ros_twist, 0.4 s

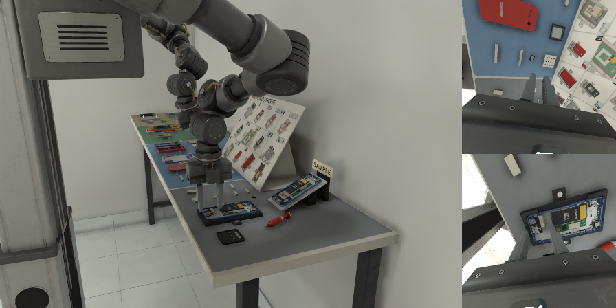R 288 41 39, 1 0 -100, 100 4 1, 40. L 339 348 133, 34 5 -94, 94 6 34, 15. Base. Camera 105 -773 430, 27 92 -29, 96 -28 0

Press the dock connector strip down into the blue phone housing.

right_twist: {linear: {x: -0.006, y: -0.001, z: -0.015}, angular: {x: -0.01, y: 0.02, z: 0.09}}
right_gripper: {position: 0.000}
left_twist: {linear: {x: 0.000, y: 0.000, z: 0.000}, angular: {x: 0.00, y: 0.00, z: 0.00}}
left_gripper: {position: 0.015}
cmd_vel: {linear: {x: 0.000, y: 0.000}, angular: {z: 0.000}}
